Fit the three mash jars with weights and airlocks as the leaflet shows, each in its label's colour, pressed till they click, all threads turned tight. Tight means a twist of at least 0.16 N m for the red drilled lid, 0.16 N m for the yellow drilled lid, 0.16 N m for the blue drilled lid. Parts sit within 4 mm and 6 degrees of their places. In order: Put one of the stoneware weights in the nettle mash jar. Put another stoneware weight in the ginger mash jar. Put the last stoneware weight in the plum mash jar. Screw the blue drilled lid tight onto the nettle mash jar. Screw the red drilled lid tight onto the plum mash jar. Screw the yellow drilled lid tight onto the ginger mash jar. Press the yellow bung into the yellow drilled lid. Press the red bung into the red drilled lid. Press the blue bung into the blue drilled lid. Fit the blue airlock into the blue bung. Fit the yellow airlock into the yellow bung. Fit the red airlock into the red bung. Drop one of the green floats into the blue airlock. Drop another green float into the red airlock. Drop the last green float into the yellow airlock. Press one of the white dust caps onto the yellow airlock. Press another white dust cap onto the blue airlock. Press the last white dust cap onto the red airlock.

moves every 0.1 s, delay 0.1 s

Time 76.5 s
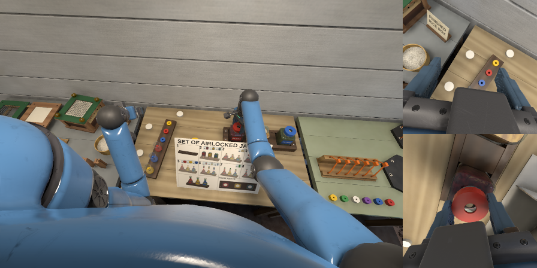C560 R550692370499600499534500406058e552632290 L419646361482574564596500527094e447654264

R499502500500556500500
R499502500501556500500
R499502500501556500500
R500502500500557500500
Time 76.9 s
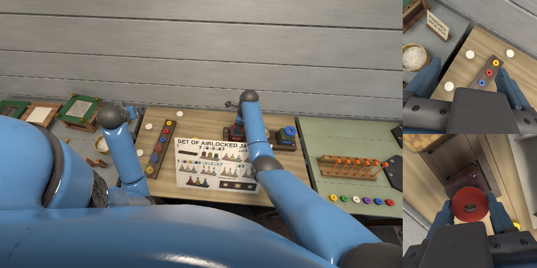C560 R550692370499600500442500419058e552632290 L419646361482574564596500527094e447654264

R500502500500553500500
R500501500501532500500
R499501500500511500500
hold
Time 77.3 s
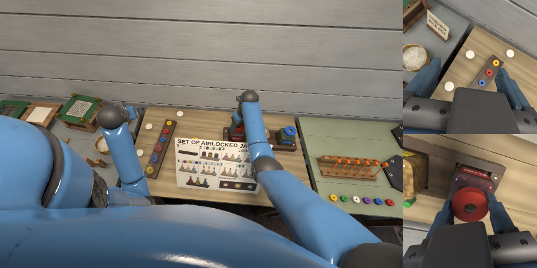C560 R550692370499600501406500466058e552632290 L419646361482574564596500527094e447654264

hold
R500500500500500500500
hold
hold
hold
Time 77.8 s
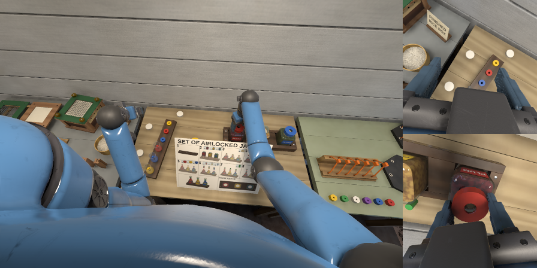C560 R550692370499600501405499468058e552632289 L419646361482574564596500527094e447654264

R500500500500500500510
R500500500500500500509
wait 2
R500500500500498500500
R500500500500480500500
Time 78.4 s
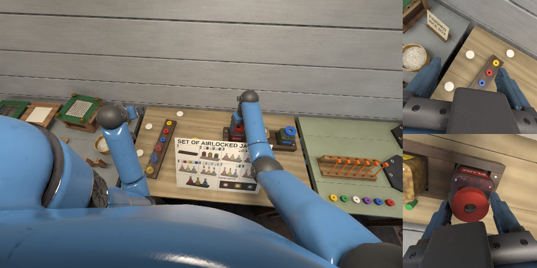C560 R550692370499600501405499468068e552632289 L419646361482574564596500527094e447654264

R500500500500458500500
R500500500500448500500
R500500500501446500500
R500500499501445500500
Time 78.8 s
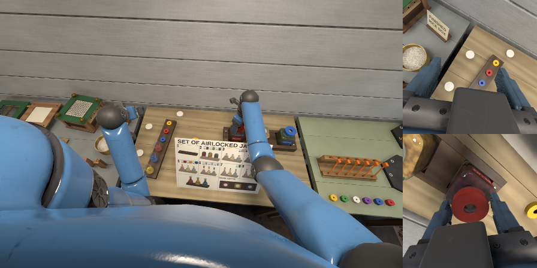C560 R550692370499600500434499425067e552632290 L419646361482574564596500527094e447654264

R500500499500445500500
R500499500500445500500
R500499500500445500500
R500499500500445500500
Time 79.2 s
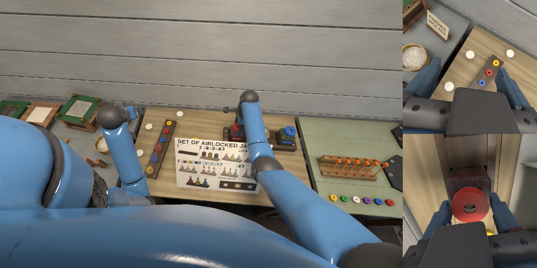C560 R550692370499600500513500401067e552632290 L419646361482574564596500527094e447654264

R500499500500445500500
R500500499500445499500
R500500499500445499500
R500499500500444500500
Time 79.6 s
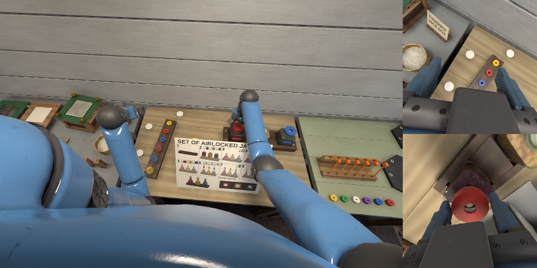C560 R550692370500600499583500444067e552632290 L419646361482574564596500527094e447654264

R500499500500445500500
R500500500499445500500
R500500500499445500500
R500499500500445500500
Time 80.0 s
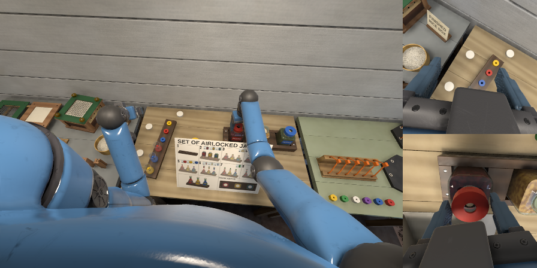C560 R550692370500600499597500525067e552632290 L419646361482574564596500527094e447654264

R500499499500445500500
R500499499500445500500
R500500500500447500500
R500500500500464500500
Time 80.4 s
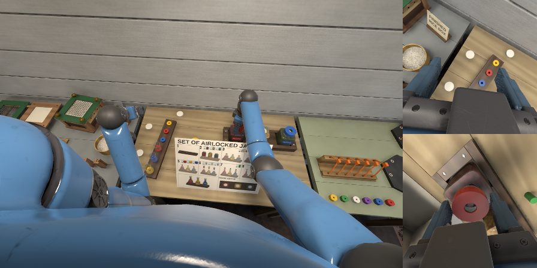C560 R550692370501600499546500589067e552632290 L419646361482574564596500527094e447654264

R500499500500486500500
hold
R500500500
R500500500500500500486
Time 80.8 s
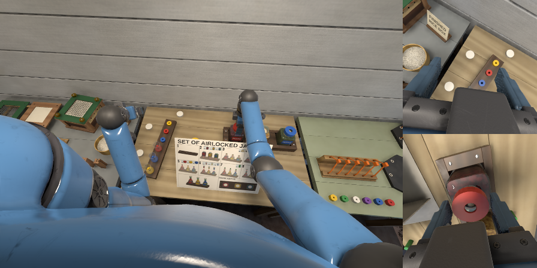C560 R550692370501600500515500599067e552632290 L419646361482574564596500527094e447654264

hold
hold
hold
R500500500500502500500
R500500499500518500500
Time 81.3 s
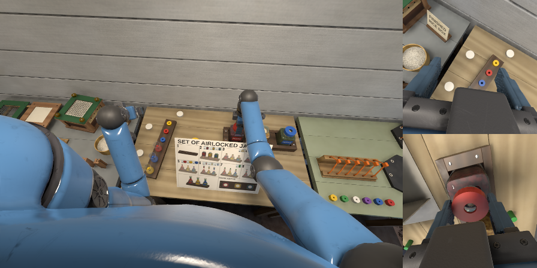C560 R550692370501600500514500599058e552632290 L419646361482574564596500527094e447654264

R500500499501538500493
R500500499500548500504
R500500500500550500500
R500500499500550500500
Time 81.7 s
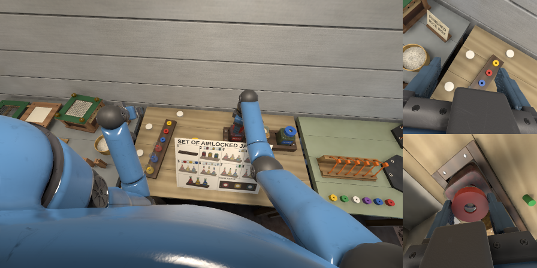C560 R550692370501600499566500575058e552632290 L419646361482574564596500527094e447654264

R500500499500551500500
R500500499500551500500
R500500499500550500500
R500500499500550500500
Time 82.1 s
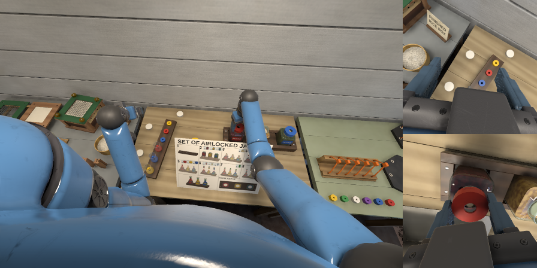C560 R550692370500600499599500516058e552632290 L419646361482574564596500527094e447654264

R500500499500551499500
R500500499500551499500
R500500500500551500500
R500500500500551500500
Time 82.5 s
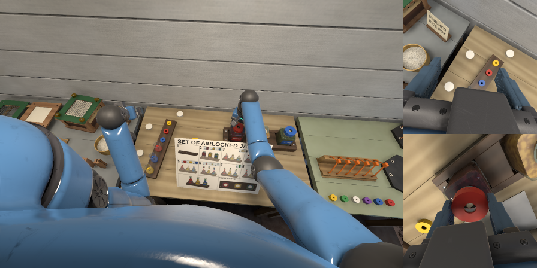C560 R550692370499600499582500443058e552632290 L419646361482574564596500527094e447654264

R499500500500550499500
R499500500500550500500
R500500500500551500500
R500500500500551500500
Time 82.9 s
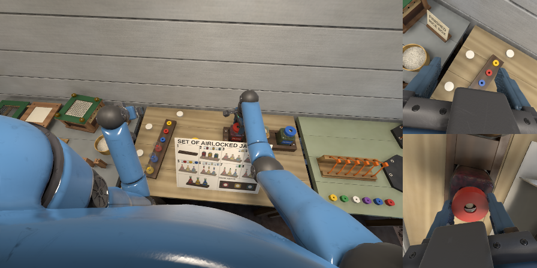C560 R550692370499600500518500402058e552632290 L419646361482574564596500527094e447654264

R500500500500550500500
R500500500500545500500
R500500500500540500500
R500500500500533500500
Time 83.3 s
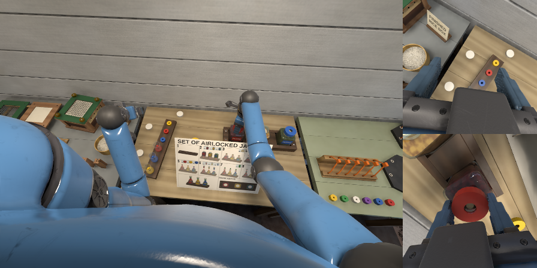C560 R550692370499600501447500415058e552633289 L419646361482574564596500527094e447654264

R500499500500526500500
R500499500500522500500
R500499500500521500500
R500500500500514500500
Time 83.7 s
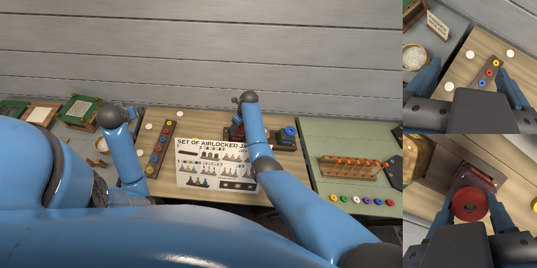C560 R550692370499600501417500444058e552632289 L419646361482574564596500527094e447654264

hold
hold
R500499500500503500511 L506505501500504500482
R500498500 L514511502499510500500
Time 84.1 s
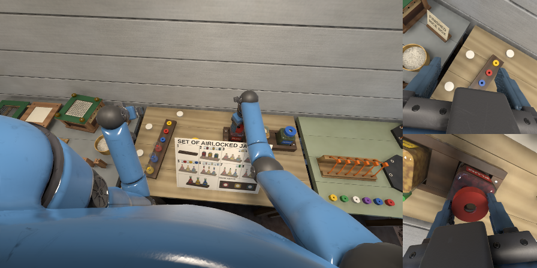C560 R550692370500600501412500452057e552632290 L419646361482574564596500527094e447654264

R500492500 L522518502499516500500
R502486498500501500500 L530525502499522500500
R512482493498493498500 L539532503499529500500
R524481487495484496500 L545536503499533500500
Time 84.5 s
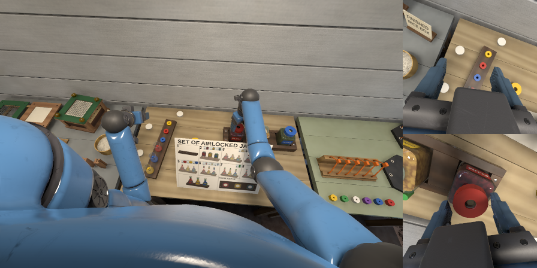C560 R550689370500600501411500454068e552633289 L429654362497575566600501504076e449654259

R538484481492475494500 L547539503498534500500
R549489476490468491500 L546539502498535500500
R553490474491466489500 L546538502498535500500
R553489473492466488500 L546538501498535501500
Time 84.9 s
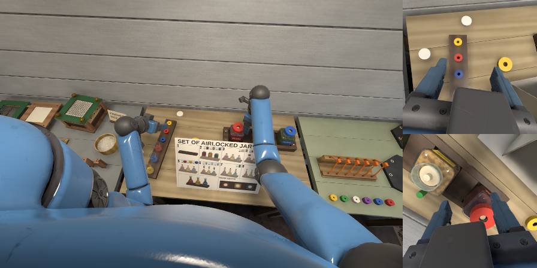C560 R566682362510599492434501425068e556634287 L449671363529577557589500454076e449654257

R550486471494467488500 L544538500499535501500
R548484469496469488500 L543538499499535501500
R545481468498471488500 L543538499499534501500
R542478467499472488500 L542538499499534502500
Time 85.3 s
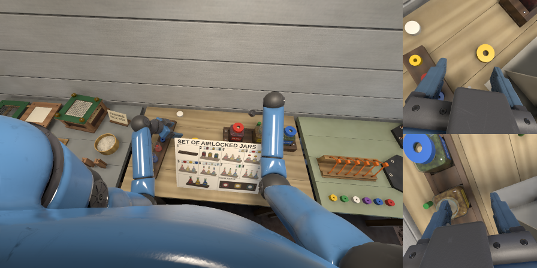C560 R588676349531595494478502402068e560642276 L469689363552579532552500415076e448653266

R539477465499474489500 L538535499499531502500
R537476465500476489500 L532530499500527502500
R536474465502476490500 L524522499500521501500
R535473465503477490500 L516514500500514501500
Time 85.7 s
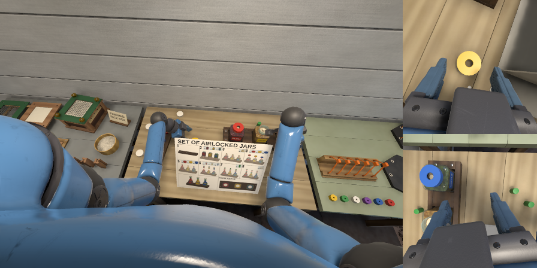C560 R605666334546588510519502402068e561649258 L486705363559581504507500400076e450651280

R533472465504477490500 L508507500500507500500
R531473465504477491500 L502502499500502500500
R528475468504479492500
R525478473504482494500
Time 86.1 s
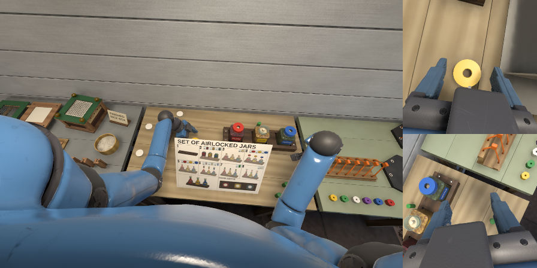C560 R620654318550581533552502415068e560653242 L491709363559581496493499400076e451649286

R519483480503487495500
R513489487502491496500 L500500501
R506494494501495498500
R501498498
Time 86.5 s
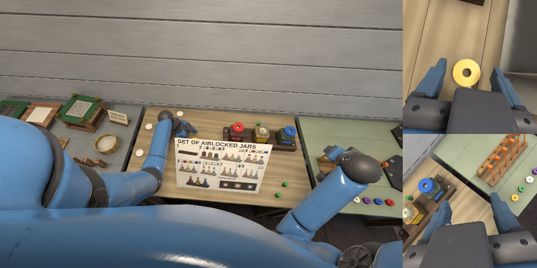C560 R629646309547575547570502429068e559654236 L491709363559581496494500400076e451649286

hold
hold
hold
hold
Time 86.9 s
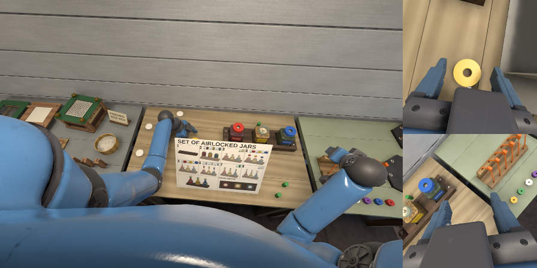C560 R629646308547574548571501429068e559654236 L491709363559581496494500400076e451649286

hold
R501501500
hold
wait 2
L499505500
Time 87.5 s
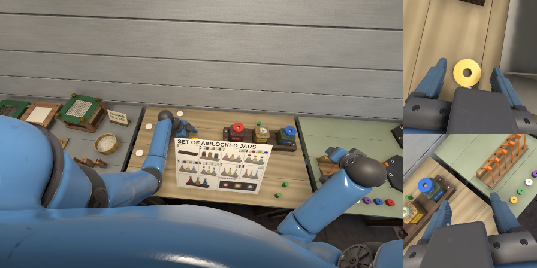C560 R629646308547574548571501429068e559654236 L491709363559581496494500400076e451649286

L499511500
L499515500501500500500
L499518500
L499517500
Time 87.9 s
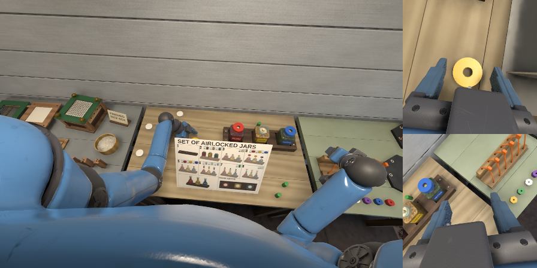C560 R629646308547574548571501429068e559654236 L490713363559581496494500400076e451649287

L500514500
L500510500
L500506500
hold
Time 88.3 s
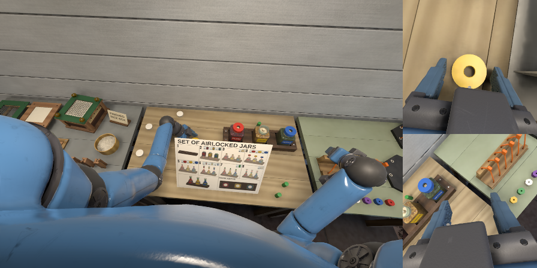C560 R629646308547574548571501429068e559654236 L490719363559581497494500400076e451648289

hold
L500500500
hold
L500500500500500500476
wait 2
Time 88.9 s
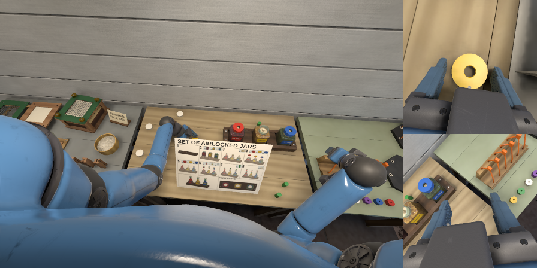C560 R629646308547574548571501429068e559654236 L490720363559581497494500400076e451648289

hold
hold
hold
L500498499
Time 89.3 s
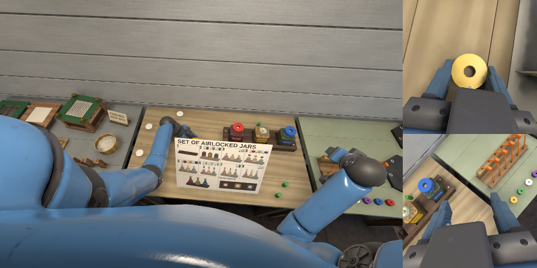C560 R629646308547574548571501429068e559654236 L490720363559581497494500400057e451648289

L500492499500500500494
L500485501
L502476505500502500500
L504467510500503499500
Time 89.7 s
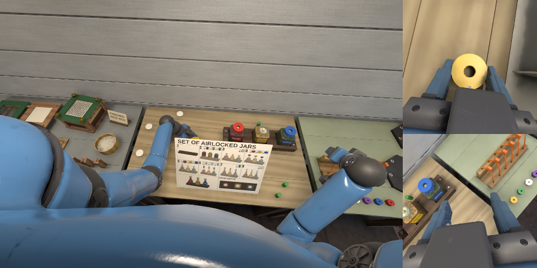C560 R629646308547574548571501429068e559654236 L490717363559581497494500400057e451648288

L507460518499506498500
L511457524499508498500
L517457526499509498500
L523459524499510498500
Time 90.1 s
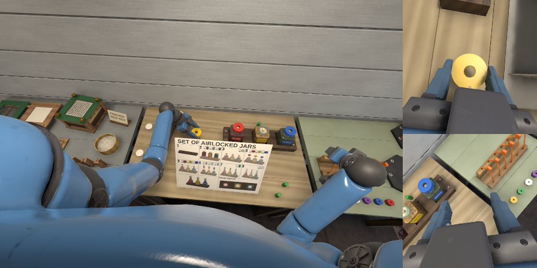C560 R629646308547574548571501429068e559654236 L494698372560580490484500401057e453643300

L531462519500509499500
L539467514500508500500
L544472508500507500500
L547476504501506500500
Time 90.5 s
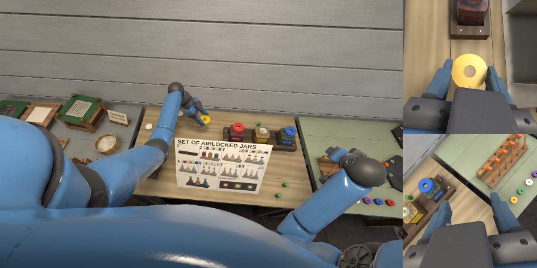C560 R629646308547574548571501429068e559654236 L507684379559579482472500404057e459636310

L544482501501505501500
L539485500500504501500
L530489500500503501500
L520492500
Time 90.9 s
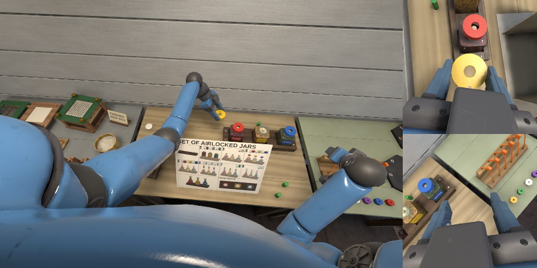C560 R629646308547574548571501429068e559654236 L526675380556580478464500407057e469628317

L510496500501501500500
hold
L499499500500500500500
hold
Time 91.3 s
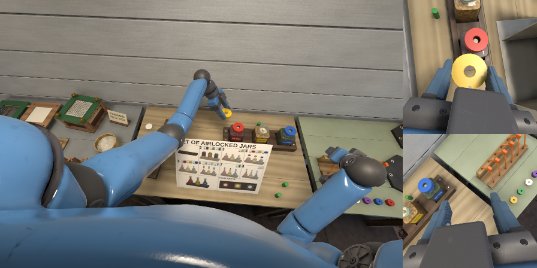C560 R629646308547574548571501429068e559654236 L532673380555580478462500407057e472626318

hold
hold
B501496495
B503486481
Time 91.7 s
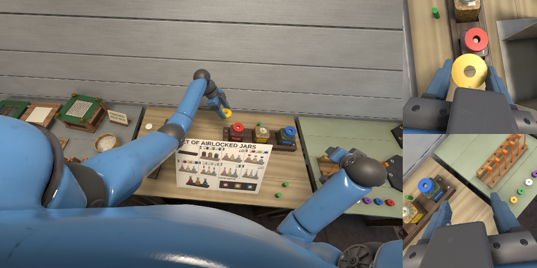C560 R629646308547574548571501429068e559654236 L532673380555580477462500407057e472626318

B506473463
B508463450
L510501499 B509460447
B508465453
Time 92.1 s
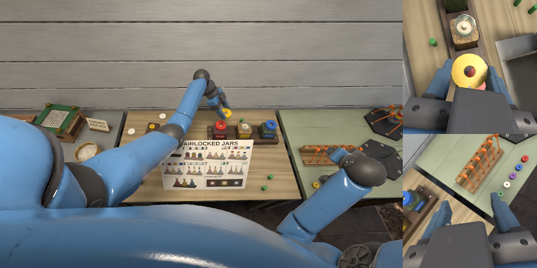C560 R629646308547574548571501429068e559654236 L532673380555580477462500407057e473626318

B505476467
B502491486
hold
hold
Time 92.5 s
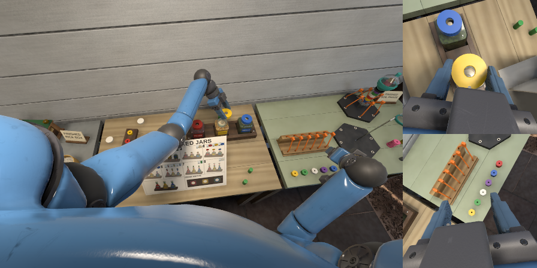C560 R628648308545575548571502429068e555654236 L530673380554581477462499407057e468626319

hold
hold
hold
hold
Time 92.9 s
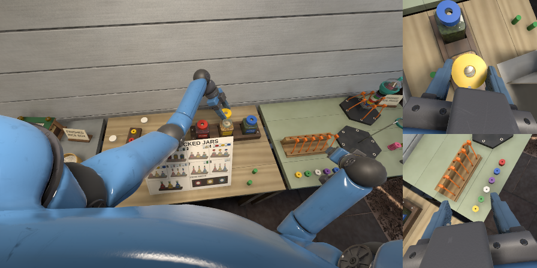C560 R630646308547574548571501429068e561654235 L533673380556580477462500407057e474626318

hold
R495497499
hold
L497500500 B500500500
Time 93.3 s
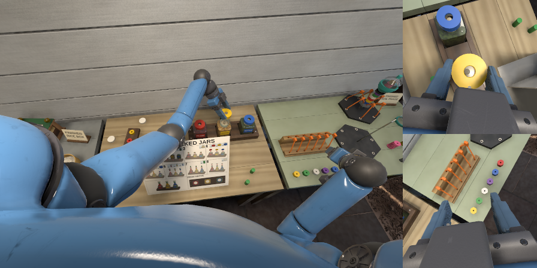C560 R629646308547574548571501429068e559654236 L532673380555580478462500407057e472626319

L501504499
R504502500 L504508497
L504510496
L501510496
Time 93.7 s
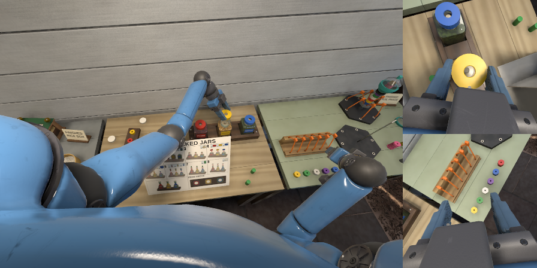C560 R629646308546574548571501429068e558654236 L532675379555580477462500407057e472626318

L498506497
hold
hold
hold
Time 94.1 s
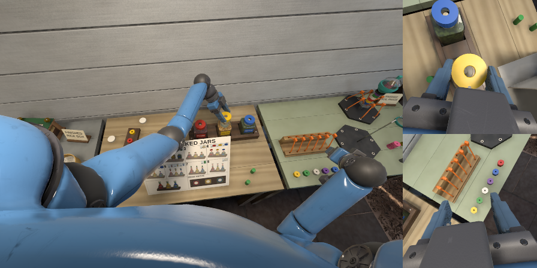C560 R629646308547574548571501429068e559654236 L532677379555580478462500407057e472627317

hold
hold
L501499500
L501499500
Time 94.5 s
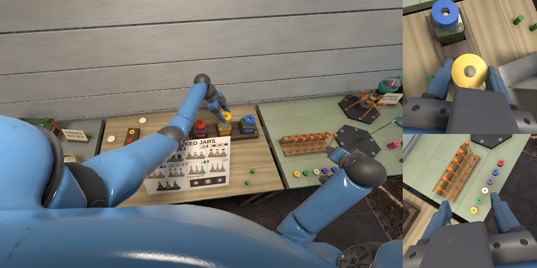C560 R629646308546574548571501429068e558654236 L532677379555580477462500407057e472627317

hold
hold
hold
hold
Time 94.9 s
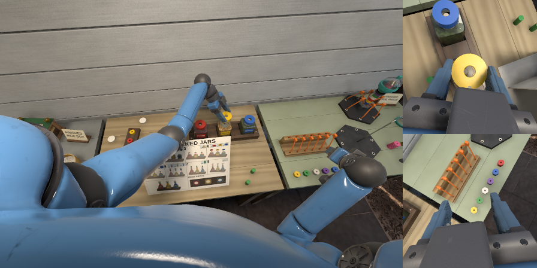C560 R629646308547574548571501429068e559654236 L533677379555580477462500407057e472627317

L501506500501500501500
L501513500
L501517501
L500519501
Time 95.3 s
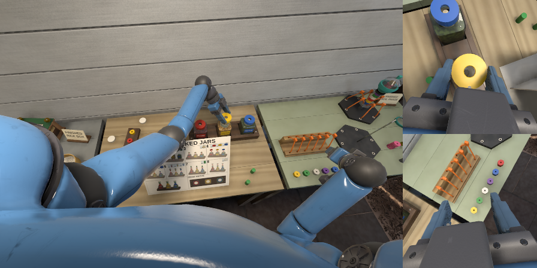C560 R629646308547574548571501429068e559654236 L533681379554581478462500407057e472627317

L500517500
L500512500
L500507500
L500505500
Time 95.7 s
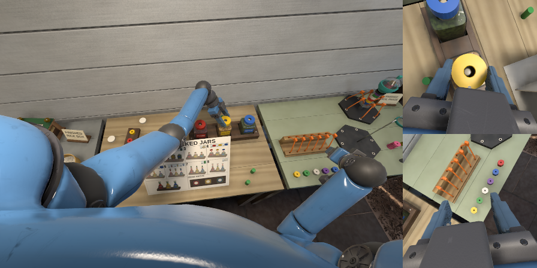C560 R629646308547574548571501429068e559654236 L533688379555581478462500407057e473625318

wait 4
L499500500
hold
hold
L499500500500500501511
hold
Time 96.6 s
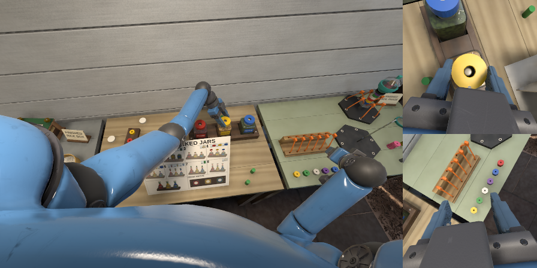C560 R629646308546574548571501429068e559654236 L533689379554581478462500407057e473625319

hold
hold
hold
hold
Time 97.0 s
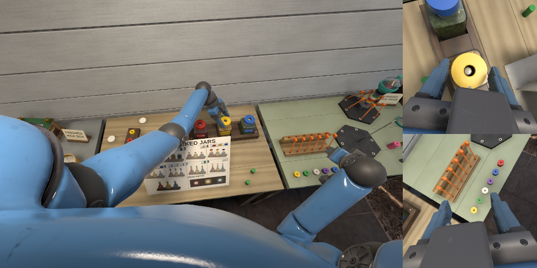C560 R629646308547574548571501429068e559654236 L533689379554581478462500407068e473625319

L500500500501497502500
L500500500502493506500
L501501500503486510500
L501502500503477515500
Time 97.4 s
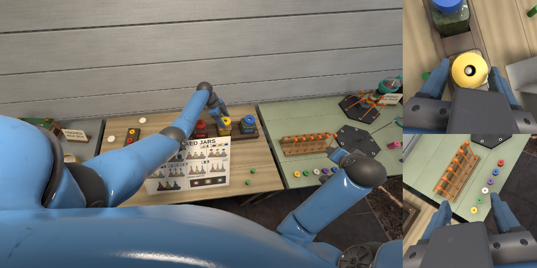C560 R629646308547574548571501429068e559654236 L533689379550585484470500405068e473627316

L500502500502468518500
L500502501500461520500
L499502501496456521500
L498501501493454519500
